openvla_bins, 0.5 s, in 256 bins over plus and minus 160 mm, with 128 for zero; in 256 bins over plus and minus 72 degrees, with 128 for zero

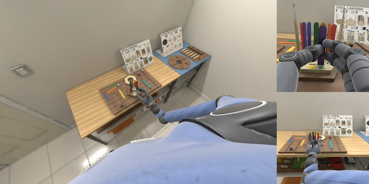R 5 -14 978, -58 -67 47, 82 -48 32, 0, tips 0 -10 177, 15 8 178, -15 9 178. Base. Head -20 55. Camera 895, 0 -57 -82

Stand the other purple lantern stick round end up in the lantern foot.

128 128 128 128 128 128 21 128 114 131 128 140 130 128 139 130 128 128 128 128 128
